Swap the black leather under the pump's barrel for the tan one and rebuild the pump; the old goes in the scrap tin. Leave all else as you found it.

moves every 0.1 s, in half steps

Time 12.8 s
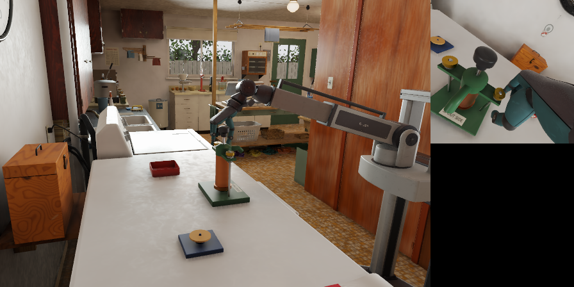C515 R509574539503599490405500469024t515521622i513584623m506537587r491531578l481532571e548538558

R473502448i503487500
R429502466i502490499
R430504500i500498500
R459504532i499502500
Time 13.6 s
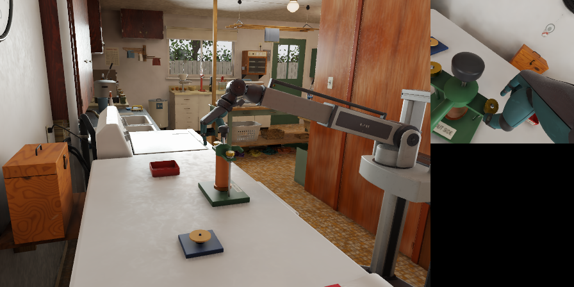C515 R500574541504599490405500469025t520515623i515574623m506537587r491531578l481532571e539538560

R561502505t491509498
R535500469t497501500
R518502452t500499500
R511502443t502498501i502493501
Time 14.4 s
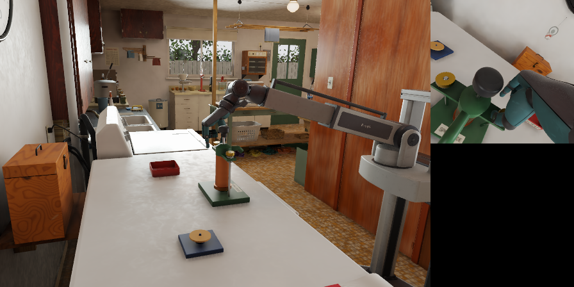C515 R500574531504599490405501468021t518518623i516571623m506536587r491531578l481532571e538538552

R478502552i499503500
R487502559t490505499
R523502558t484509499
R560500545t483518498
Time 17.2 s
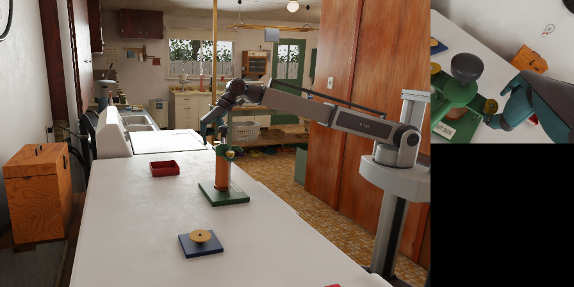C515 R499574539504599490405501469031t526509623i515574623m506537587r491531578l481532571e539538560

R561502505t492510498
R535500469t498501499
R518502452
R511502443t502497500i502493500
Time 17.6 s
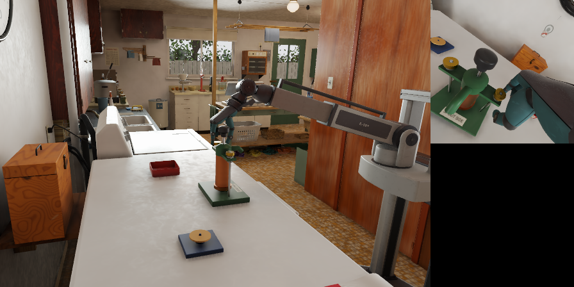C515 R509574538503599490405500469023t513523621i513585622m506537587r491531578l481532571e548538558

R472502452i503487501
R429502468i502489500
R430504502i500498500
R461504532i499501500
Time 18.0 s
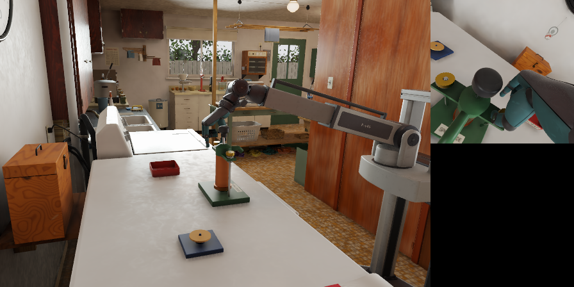C515 R500574531504599490405501468021t518518622i516571623m506536587r491531578l481532571e538537552

R478502552t496503500i499503500
R483502558t490506500
R502502550t487510500
R521502536t484518498
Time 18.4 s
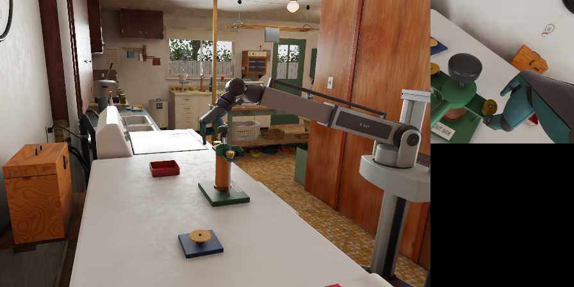C515 R498573539504599490405501469032t525508624i515574623m506536587r491531578l481532571e537537560

R523504512t491512498
R512502505t497502499
R502502502t501498500
hold
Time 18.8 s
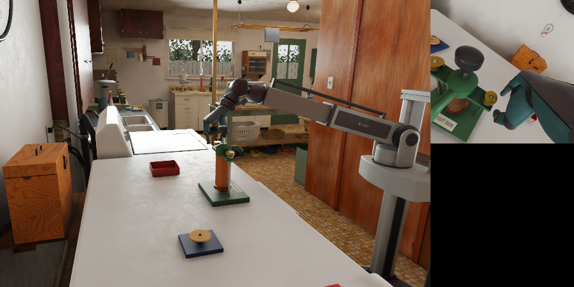C515 R502574542504599490405500468017t513523621i515574623m506536587r491531578l481532571e541538562

Rt502498500
hold
hold
R521502508
R541500510
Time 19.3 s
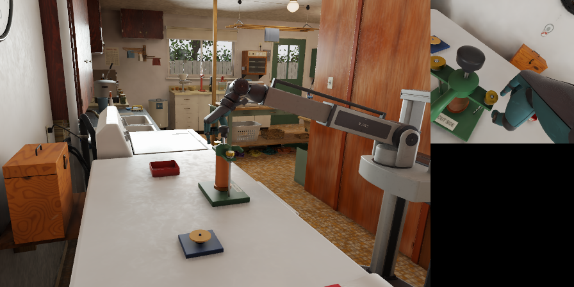C515 R502574542504599490405500468019t515522621i515574623m506537587r491531578l481532571e543537562

R537500491
R523502466
R516502448
R511502439i502492500
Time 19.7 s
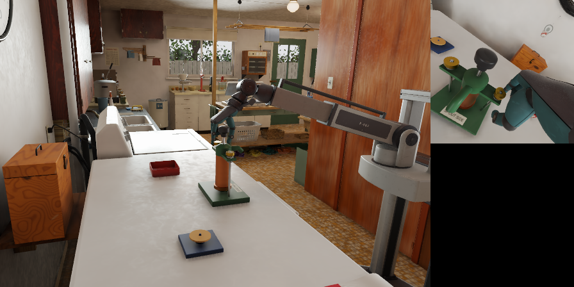C515 R509573540503599490405500469024t515522621i513585622m506537587r491531578l481532571e549537558

R471502448i503484501
R429502468i502488500
R430504500i500498500
R459504532i499502500
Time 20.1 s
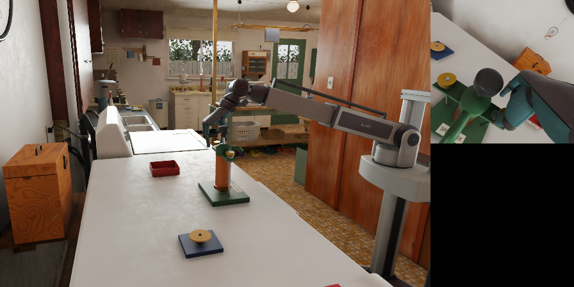C515 R501573531504599490405501468019t517520622i516571623m506536587r491531578l481532571e539537552

R478502550i499503500
R487502557t490504500
R525502558t484507500
R560502545t482515499
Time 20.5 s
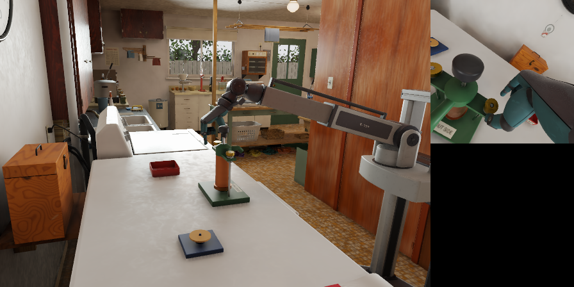C515 R499573539504599490405501469030t523511623i515574623m506537587r491531578l481532571e539537561

R562502503t494508499
R537502469t500501499
R518502452t503498500
R511502441i502491500
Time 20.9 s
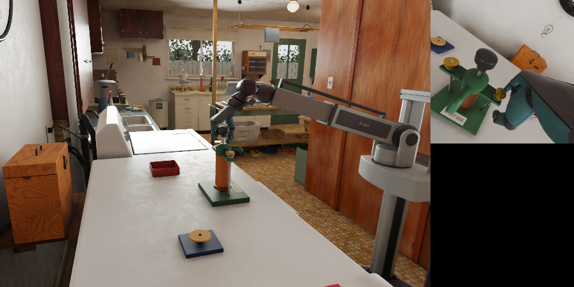C515 R509573539503599490405500469025t513522622i513587622m506537587r491531578l481532571e549537558

R471502450i503484501
R431502466i502486500
R430504500i500498500
R459504532i500502500
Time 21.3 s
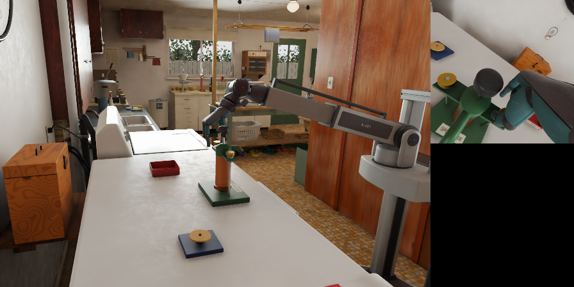C515 R500573531504599490405501468019t517519622i516570623m506536587r491531578l481532571e539537552

R478502550i499504500
R487502557t490505499
R525502558t483509499
R562502545t483516498
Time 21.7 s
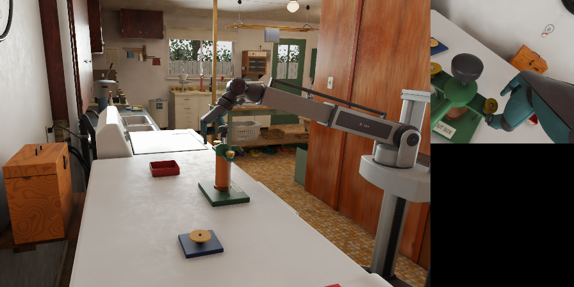C515 R501573541504599490405500469024t517516623i515574623m506537587r491531578l481532571e539537561

R562502503t495508499
R535500469t501501500
R518502450t503498500
R511502441i502491500
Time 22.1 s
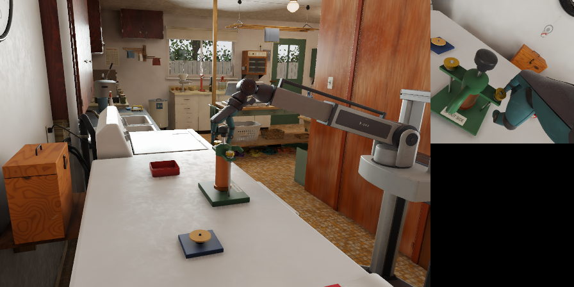C515 R509573538503599490405500469024t514523622i513586622m506537587r491531578l481532571e549537558

R471502450i503484500
R429502468i502488500
R430504502i500498500
R461504534i499502500
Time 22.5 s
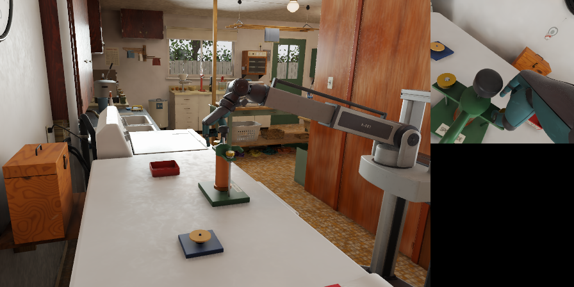C515 R500573531504599490405501468020t518519622i516571623m506536587r491531578l481532571e539537552

R478502550t497502500i499503500
R487502557t490504500
R525502558t487508500
R560502545t485515498
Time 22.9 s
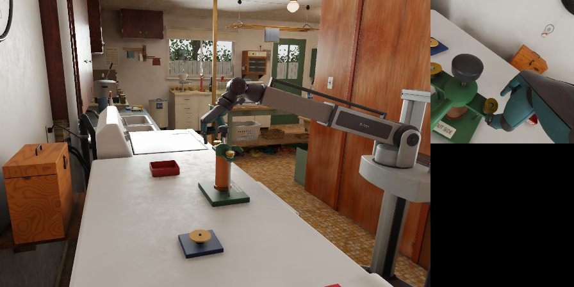C515 R499573539504599490405501469029t523511623i515573623m506537587r491531578l481532571e539537561

R560502503t494508498
R537502469t498501499
R520502450t501499500
R511502441t502498501
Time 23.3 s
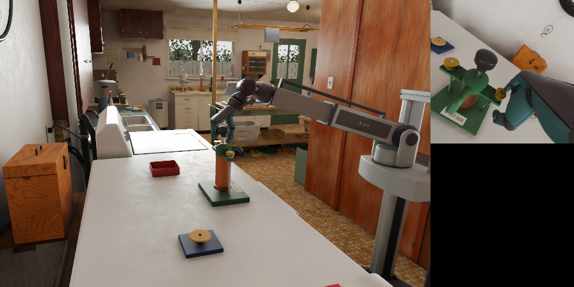C515 R509573540503599490405500469023t513523621i513585622m506537587r491531578l481532571e549537558

R471502450i503484501
R429502468i502488500
R430502502i500498500
R459502534
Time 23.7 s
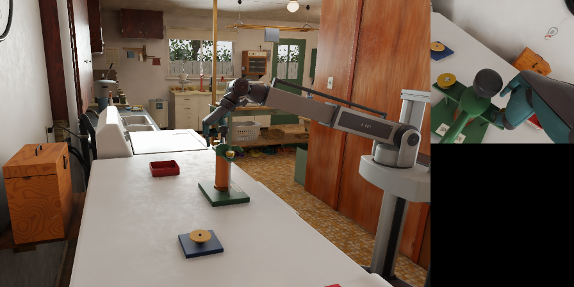C515 R500573531504599490405501468020t518519622i516571623m506536587r491531578l481532571e539537552

R478502550i499503500
R487504557t490505499
R525502558t486508499
R562502545t485516498
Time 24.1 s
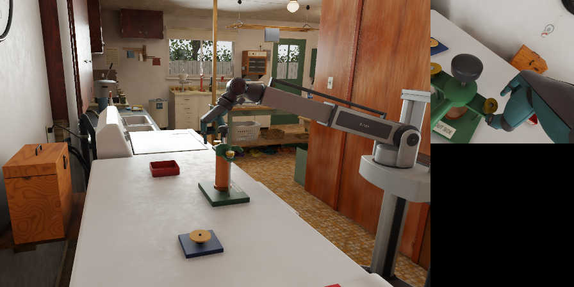C515 R501573541504599490405500469024t518516623i515573623m506537587r491531578l481532571e539537561

R562502503t494507498
R535502469t499501500
R518502450i501499500
R517502444t502498501
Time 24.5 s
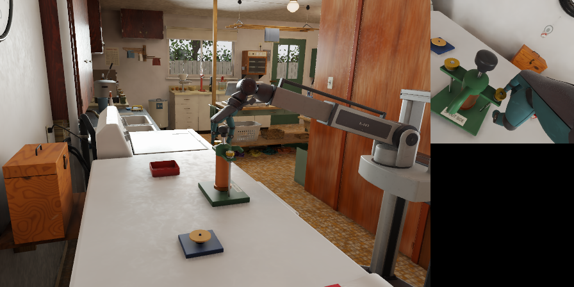C515 R509573538503599490405500469024t514522622i513586622m506537587r491531578l481532571e549537558

R513502469i502485500
Ri501489500
R496502500i500498500
Ri500502500
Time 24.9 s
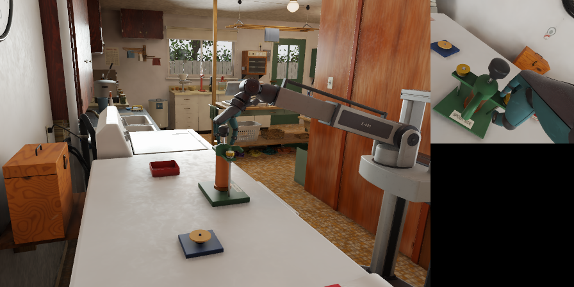C515 R512573534504599490405500468018t515521622i516571623m506536587r491531578l481532571e550537554

hold
hold
R498482502
R496460502502500502500
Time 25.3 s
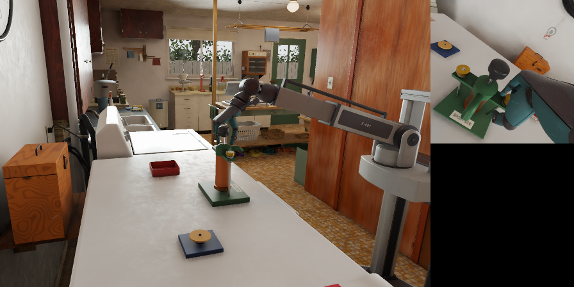C515 R512571533504599490405500468019t515521622i515574623m506536587r491531578l481532571e550536554

R488436503508500503500
R480422500516500505500
R480418482525500508500
R486422459531500509500
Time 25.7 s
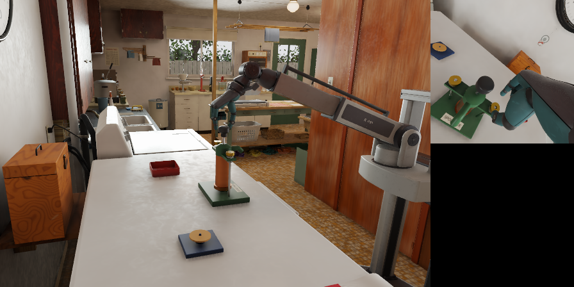C515 R509558534501600498405500468019t515521622i515574623m506536587r491531578l481532571e548521548

R502444434533500511500
R517470416533500511500
R524502410533500511500
R525532416531498511500
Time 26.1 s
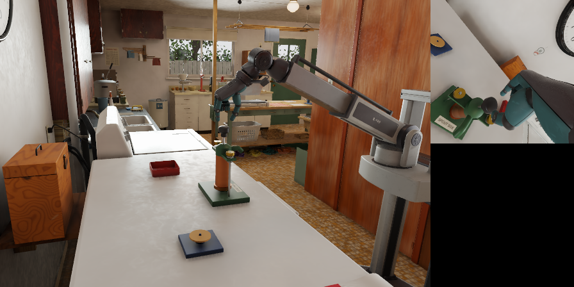C515 R511548517492596525405500469019t515521622i515574623m506536587r491531578l481532571e553515524

R519564438529498509500
R509584463527500508500
R499576486521500506500
R496558498512500505500
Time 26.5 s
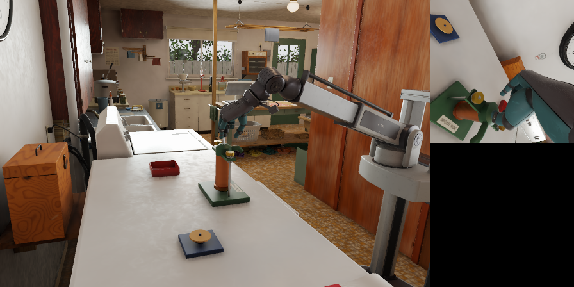C515 R514562509486589543405501468019t515521622i515574623m506536587r491531578l481532571e558530509

R496532504506500503500
hold
hold
hold
hold
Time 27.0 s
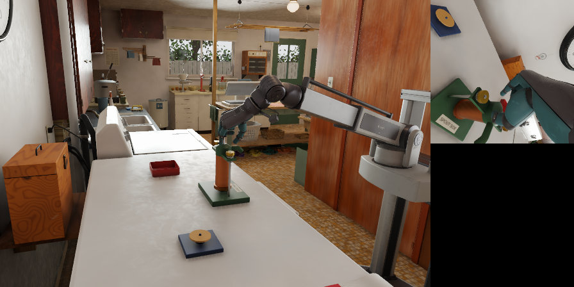C515 R514566509485588546405500468019t515521622i515574623m506536587r491531578l481532571e559534508

hold
hold
R496520500500498498500
R496536502
R496542502
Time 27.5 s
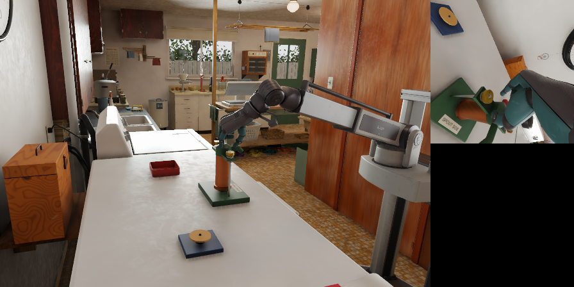C515 R514569509485588546405501468019t515521622i515574623m506536587r491531578l481532571e559536508

R500538502
R517524509
R535508511
R533500491
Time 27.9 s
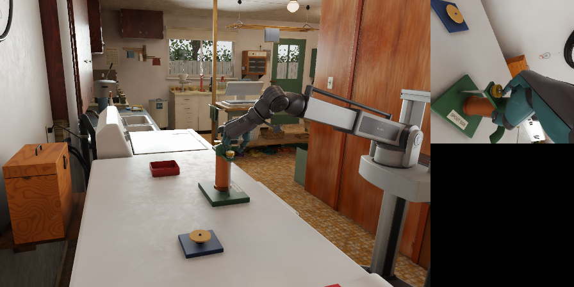C515 R518574510485588546405500468021t515521622i515576623m506536587r491531578l481532571e563541510

R521502466
R518502450
R511504443i502489501
R472502452i503484501
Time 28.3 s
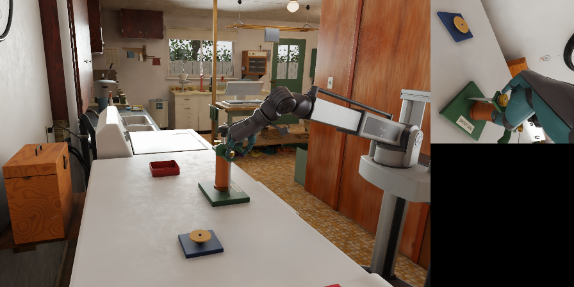C515 R521574502485588546405500468023t515521622i514581623m506536587r491531578l481532571e566541503

R429502468500498500500i501486500
R430504500i500498500
R458504530i499503500
R476504550
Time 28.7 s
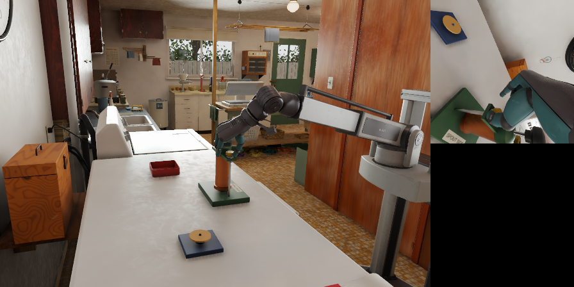C515 R511573500485588545405501468024t525516622i515572623m506536587r491531578l481532571e556540500

R483506560t491506499
R519508561t486510499
R558506545t487517498
R564502502t496506499
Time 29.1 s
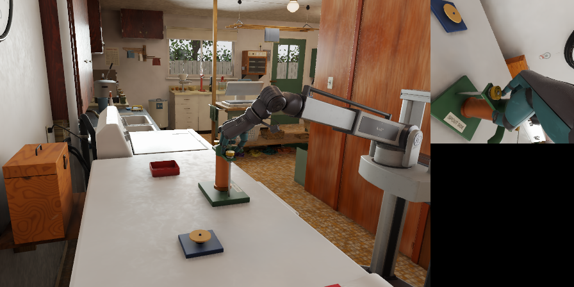C515 R517574511484588545405500467017t513523621i515574623m506537587r491531578l481532571e561541510

R537500467t501500500
R519502448
R511504443t502498500i502490500
R472504452i503484500
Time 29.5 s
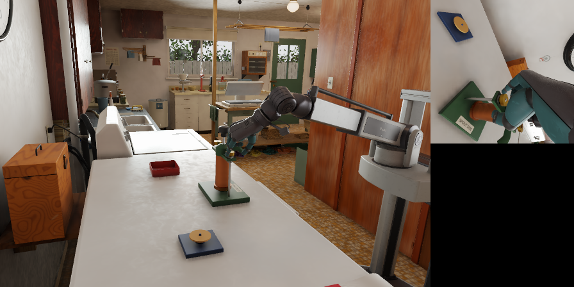C515 R521574501484588546405500467020t515522622i515577623m506536587r491531578l481532571e567541503

R429502466i502486499
R432502500i500498500
R459502532i499502500
R476504552i499504501
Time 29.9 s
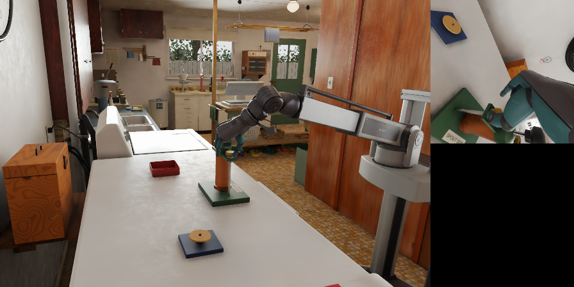C515 R511573500485588545405501467024t526516622i515572623m506536587r491531578l481532571e556540500

R483506560t491506500
R519508559t486509500
R558506545t484516499
R562502503t495506499
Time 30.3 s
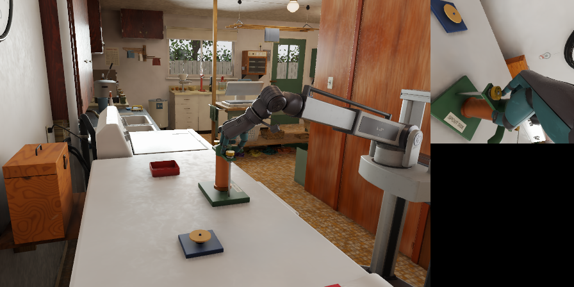C515 R518574510484588545405500467018t513523622i515575623m506536587r491531578l481532571e562541510

R537500469t501500500
R520502450
R513504443t502498500i502491500
R473504450i503485500
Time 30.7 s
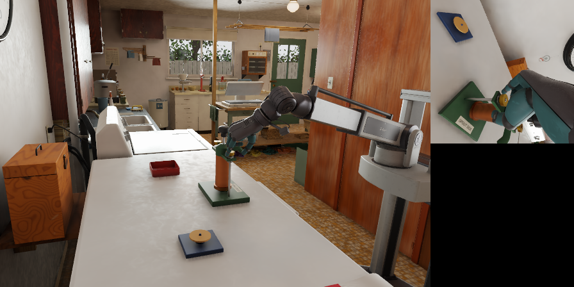C515 R521574501484588546405500468020t515522622i515577623m506536587r491531578l481532571e566540503

R429502468i502487499
R430504500i500498500
R461504532i499503500
R476504552
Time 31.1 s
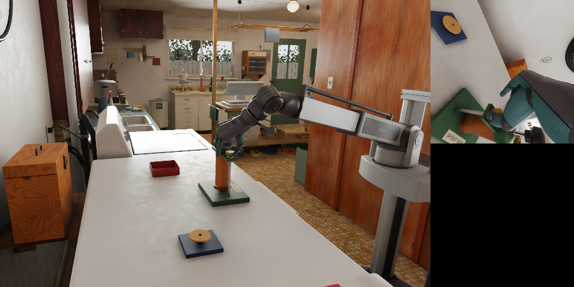C515 R511573499485588546405501467023t522516622i515572623m506536587r491531578l481532571e556540500

R483504560t492506499
R519506559t489510500
R558506543t488516498
R564502502t496506499
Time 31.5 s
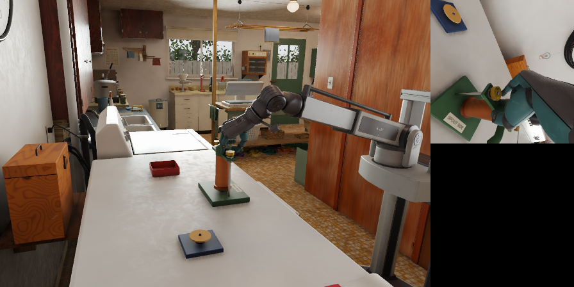C515 R515574510485588545405500467019t516522622i515574623m506537587r491531578l481532571e561540510

R539500468t499500500
R518502450
R511504445i502489501
R472502452t501499500i503484501
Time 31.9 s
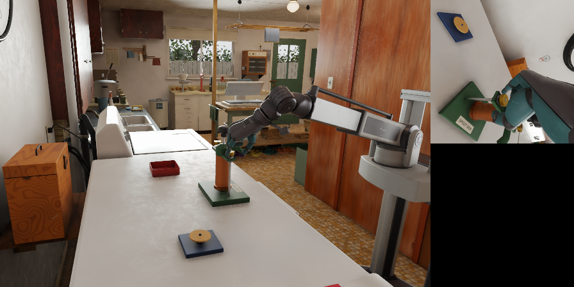C515 R521574501484588546405500467020t515522622i515577623m506536587r491531578l481532571e566540503

R429502468i502487500
R430504500i500498500
R461504532i499503500
R476502550
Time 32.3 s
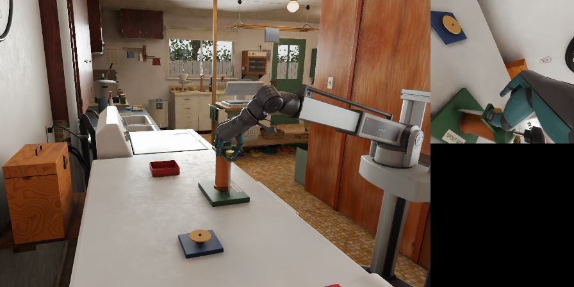C515 R511573500485588545405501467023t526516622i515573623m506536587r491531578l481532571e556540500

R483504560t491506500
R521508560t487508500i500501500
R558508547t486516499
R562502503t495507499
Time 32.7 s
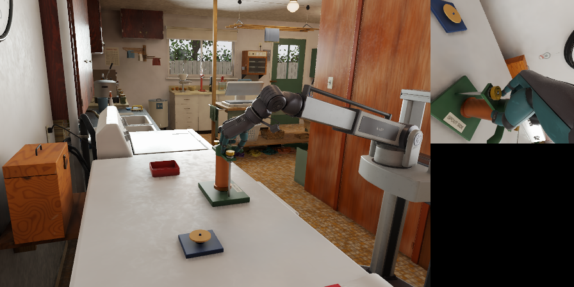C515 R517574510485588545405500467018t515523622i515574623m506537587r491531578l481532571e561540510

R539500468t499501500
R520502450t501498500
R511504443i502490500
R469504451i503484501
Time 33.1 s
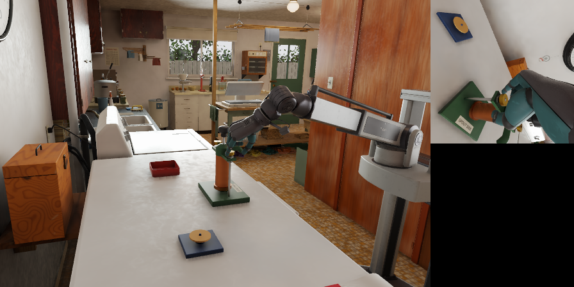C515 R521573501484588546405500467020t515522622i515578623m506536587r491531578l481532571e567540503

R429502466i502486500
R432504500i500497500
R461504532i499502500
R476504552i499504500
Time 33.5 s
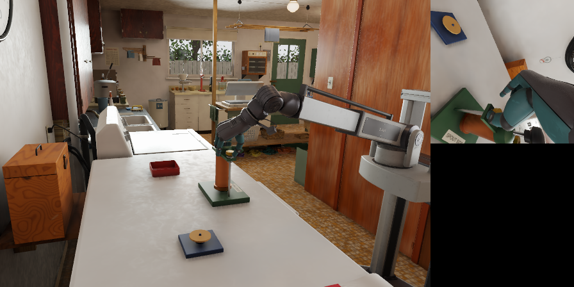C515 R511573500485588545405501467023t526516622i515572623m506536587r491531578l481532571e556540500

R481504558t491506499
R500508552t485509500
R519506536t484517498
R525502514t495509498
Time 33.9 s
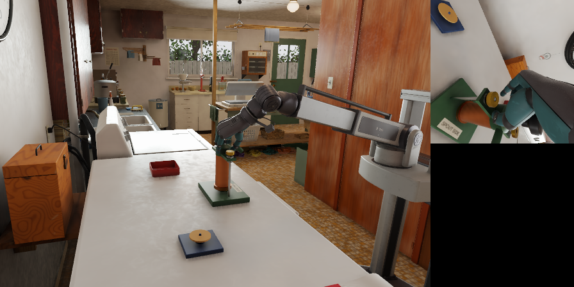C515 R512573510485588545405500468017t512523622i515574623m506537587r491531578l481532571e557540508

Rt500501500
Rt503497501
Rt503497501
hold
hold
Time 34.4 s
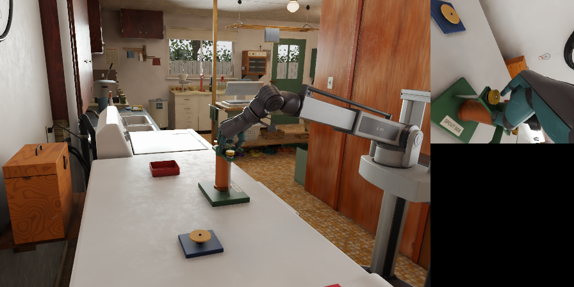C515 R513573509484588546406500467019t515522622i515574623m506537587r491531578l481532571e559540509

hold
R519502508
R537502511
R535502491
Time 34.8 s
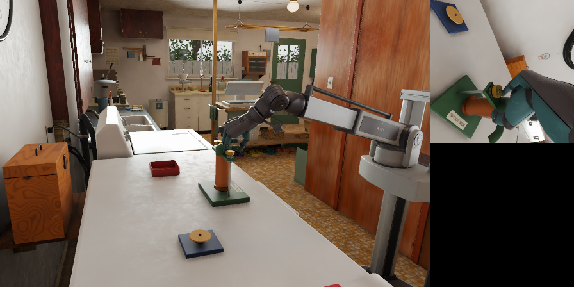C515 R518573510484588546406500467020t515521622i514575623m506537587r491531578l481532571e563540510

R521504466
R518504448
R511504443i502489500
R472504452i503484501
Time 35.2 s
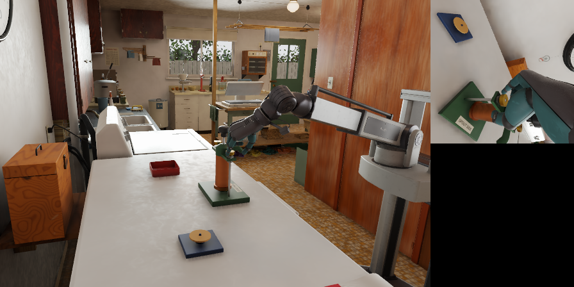C515 R521573500484588546405500467020t515521622i515577623m506536587r491531578l481532571e567540503

R429504468i502487500
R430504500i500498500
R458502530i499503500
R476502550
